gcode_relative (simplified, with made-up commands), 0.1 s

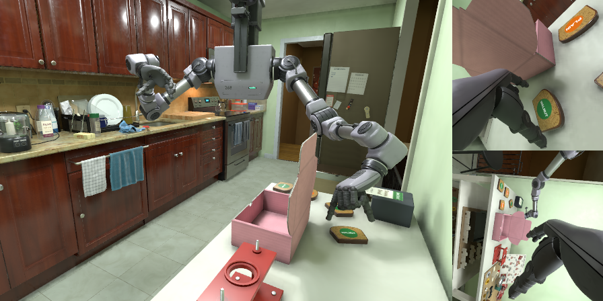R 508 -220 385, 80 29 -53, -34 94 0, 96, tips 15 -12 123, 26 105 124, 5 106 125, -16 106 122, -40 102 103. L 619 450 62, 33 8 -94, -33 94 -4, 72, tips 15 12 123, 26 -105 125, 5 -43 74, -11 -40 66, -27 -38 60. Base. Camera 1320 286 404, -93 -27 -24, -28 96 2

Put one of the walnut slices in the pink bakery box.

T2 G91 G1 X0.2 Y0.0 Z-1.9 A0.0 B0.0 C0.0 S70.9
